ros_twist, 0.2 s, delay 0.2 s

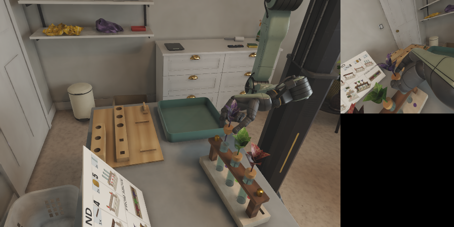R 285 382 237, 51 66 -56, 80 -60 1, 15, tips 20 32 148, 21 79 150, 8 52 84, -14 49 75. Base. Camera 459 975 671, 4 -83 -56, -100 -7 3

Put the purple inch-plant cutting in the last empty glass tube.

twist: {linear: {x: 0.003, y: 0.001, z: -0.042}, angular: {x: 0.00, y: 0.00, z: 0.00}}
gripper: {position: 0.000}
thumb: {thumb_x: 0.000, thumb_y: 0.000, thumb_z: 0.000}
index: {index_x: 0.000, index_y: 0.000, index_z: 0.000}
middle: {middle_x: 0.000, middle_y: 0.000, middle_z: 0.000}
ring: {ring_x: 0.000, ring_y: 0.001, ring_z: -0.005}
cmd_vel: {linear: {x: 0.000, y: 0.000}, angular: {z: 0.00}}
